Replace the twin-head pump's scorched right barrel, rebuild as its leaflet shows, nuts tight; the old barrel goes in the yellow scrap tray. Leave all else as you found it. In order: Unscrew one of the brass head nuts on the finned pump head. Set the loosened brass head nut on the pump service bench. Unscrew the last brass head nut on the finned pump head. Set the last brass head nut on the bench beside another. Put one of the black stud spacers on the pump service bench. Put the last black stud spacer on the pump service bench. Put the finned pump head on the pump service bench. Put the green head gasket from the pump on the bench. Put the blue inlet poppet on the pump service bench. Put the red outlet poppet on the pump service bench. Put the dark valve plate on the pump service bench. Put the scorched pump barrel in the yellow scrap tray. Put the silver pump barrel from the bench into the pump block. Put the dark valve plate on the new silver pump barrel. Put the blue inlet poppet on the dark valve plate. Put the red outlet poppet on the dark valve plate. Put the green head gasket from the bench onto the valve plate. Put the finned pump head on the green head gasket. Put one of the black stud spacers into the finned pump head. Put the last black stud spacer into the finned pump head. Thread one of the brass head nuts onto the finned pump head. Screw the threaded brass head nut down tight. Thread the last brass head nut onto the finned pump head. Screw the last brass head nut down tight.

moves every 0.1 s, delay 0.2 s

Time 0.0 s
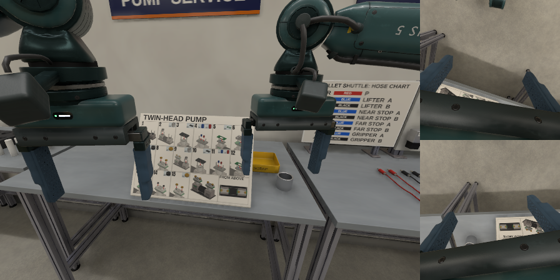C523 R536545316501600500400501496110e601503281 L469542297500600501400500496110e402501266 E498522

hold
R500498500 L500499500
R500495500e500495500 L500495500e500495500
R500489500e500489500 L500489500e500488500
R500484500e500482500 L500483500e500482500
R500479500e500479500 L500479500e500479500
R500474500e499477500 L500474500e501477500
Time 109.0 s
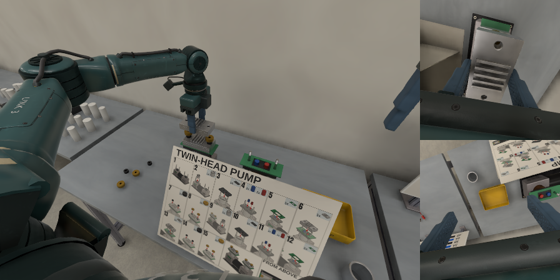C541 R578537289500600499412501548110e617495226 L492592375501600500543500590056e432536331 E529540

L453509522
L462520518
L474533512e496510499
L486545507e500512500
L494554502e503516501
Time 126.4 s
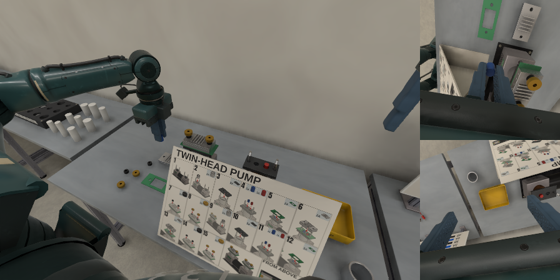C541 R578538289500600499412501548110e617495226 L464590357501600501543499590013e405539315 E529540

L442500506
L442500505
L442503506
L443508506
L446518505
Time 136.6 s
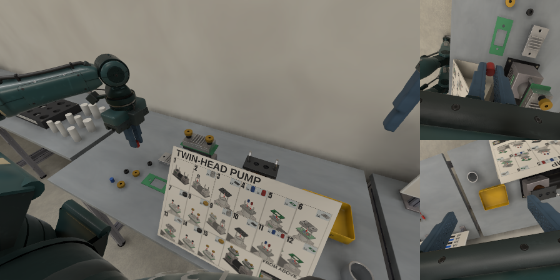C541 R578538289500600499412501548110e617495226 L447591350500600500543500590013e394541302 E529540

L461540496e489507474
L472549497e495506485
L485554498
L493556499
L497558499
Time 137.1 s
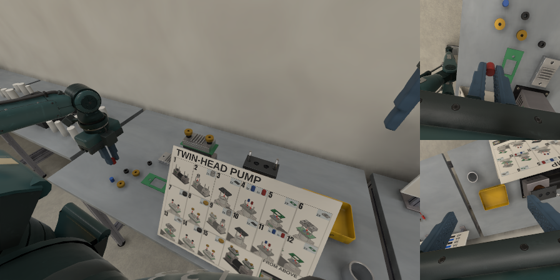C541 R578537289500600499412501548110e616495226 L427610348500600500543500590013e386544287 E529540

L499557499
L500555499
L500549499
L500535500
L500522500
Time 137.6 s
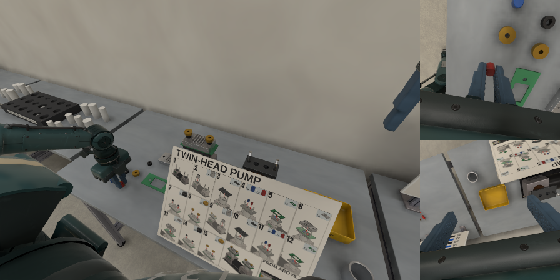C541 R578537289500600499412501548110e616495226 L426640348500600500543500590013e390544295 E529540

L500513500
L500510500
L500506500
hold
hold
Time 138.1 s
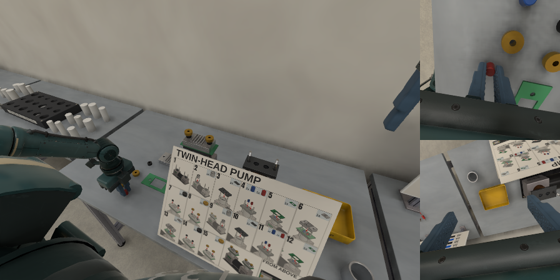C541 R578537289500600499412501548110e616495226 L426650348500600500542500591013e394545302 E529540

L500500500500500500515
hold
hold
hold
L500496500
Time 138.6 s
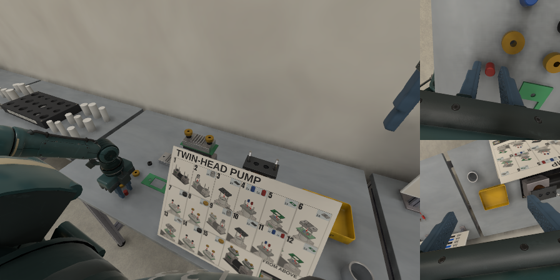C541 R578537289500600499412501548110e616495226 L426650348500600500542500591028e394546302 E529540

L500487500
L501473500
L501459500
L500448501
L500443501
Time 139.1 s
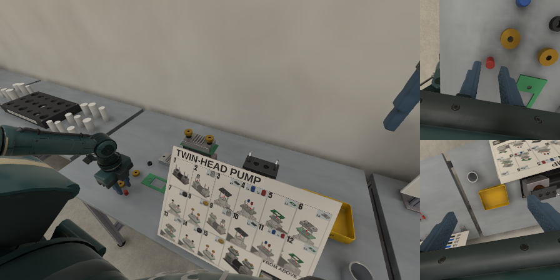C541 R578537289500600499412501548110e616495226 L426642348500600500542500591028e392544299 E529540

L502442501
L504442502
L510444503
L519446505
L529454508499500500540
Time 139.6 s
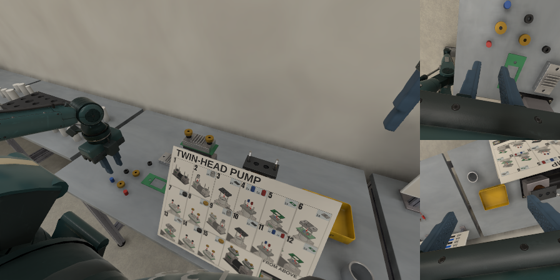C541 R578537289500600499412501548110e616495226 L427612348500600501542499591028e386542288 E529540

L540462511499500500540
L548473512499500500540
L554483513500500500532
L556492513e530494540
L556497513e534492539
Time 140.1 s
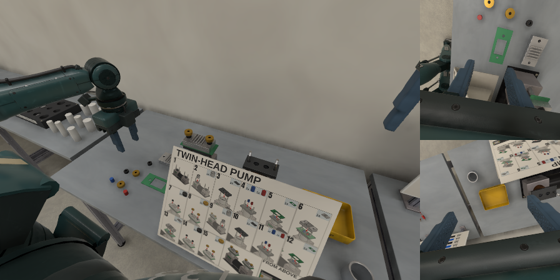C541 R578537289501600499412501548110e616495226 L446592353500600500543500590053e392541298 E529540

L557500512e536492537
L557501509e538494534
L558500506
L558500504
L558500501
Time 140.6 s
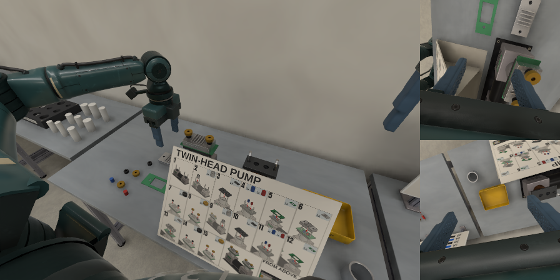C541 R578537289500600499412501548110e617495226 L475591359500600500542500591071e410538319 E529540

L557500498
L558500494e546495518
L557501491
L557500489
L556500488
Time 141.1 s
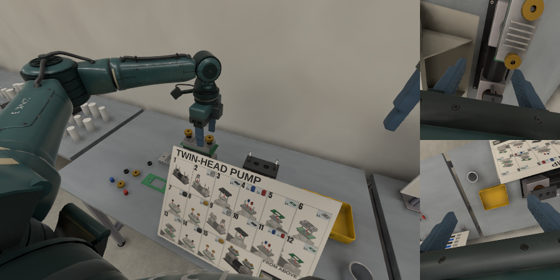C541 R578537289501600499412501548110e616495226 L506591358500600500543501591071e433536331 E529540

L556500487
L556500487e549497501
L553503487
L546507488
L534519491
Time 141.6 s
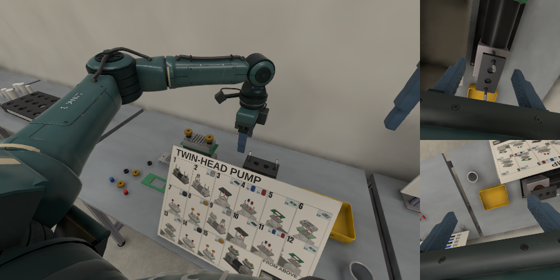C541 R578537289501600499412501548110e616495226 L535591351500600499543501591071e460535335 E529540

L520533496501500499500
L508541498
L502538499e502516499
L500530499
L500522500
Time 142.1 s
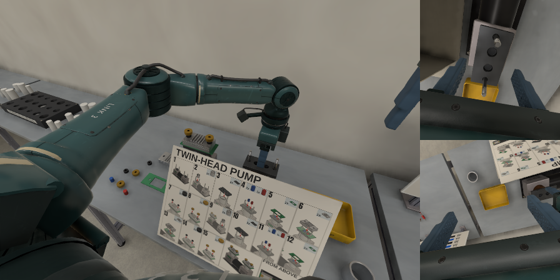C541 R578537289500600499412501548110e616495226 L548605348500600500542500591071e475542334 E529540

L499515500
L500506501
hold
hold
hold
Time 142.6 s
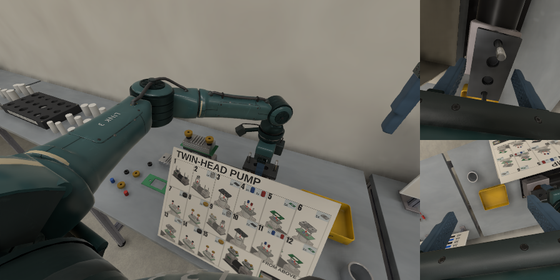C541 R578538289500600499412501548110e617495226 L548615348500600500542500591071e476548333 E529540

L500500500500500500460
L500500500500500500460
L500500500500500500460
L500500500500500500460
L500500500500500500490
L500500500500500500490
L500496500500500500490
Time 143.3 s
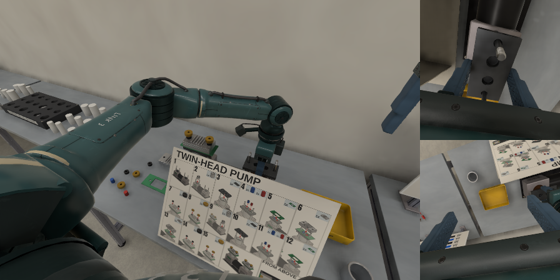C541 R578538289500600499412501548110e617495226 L548615348500600500542500591056e476548333 E529540

L500489500
L500475500
L500460500
L500448501
L501443500e500470499
L496445500
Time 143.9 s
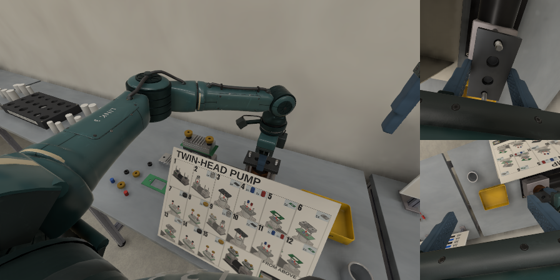C541 R578538289500600499412501548110e617495226 L548605348500600500542500591056e475544334 E529540

L488451499
L474462498
L460476496
L449488495
L444496494e445499500
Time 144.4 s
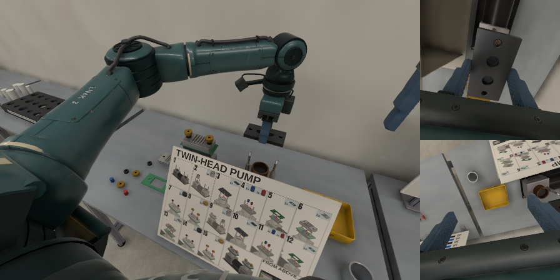C541 R578537289500600499412501548110e616495226 L542578348500600501543499590056e469530334 E529540

L443499494e444500496
L442500493e445503492
L442500493e444505487
L441501494e444505482
L442500494
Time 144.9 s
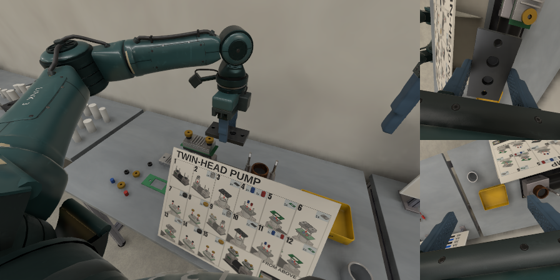C541 R578539289500600499412501548110e617496226 L514576344501600501543499590056e441531333 E529540

L441500494499500501500
L442500494
L442502494499500500500
L442506493
L444512494
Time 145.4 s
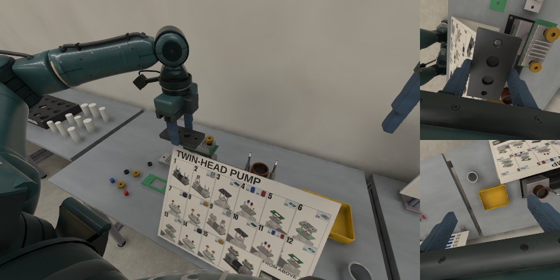C541 R578538289500600499412501548110e617495226 L484576341500600501543499590056e413534321 E529540

L447521494
L452530495
L460539495
L470547496
L479552497
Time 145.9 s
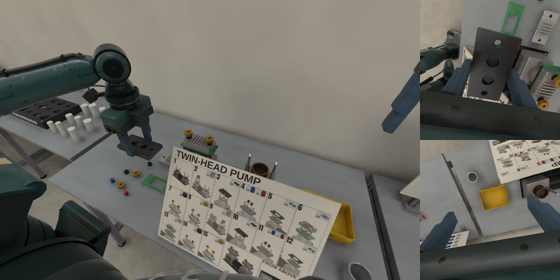C541 R578538289500600499412501548110e617495226 L456585338500600500543500590056e392541300 E529540

L488555498
L494556499
L498556499
L499556499
L500557500
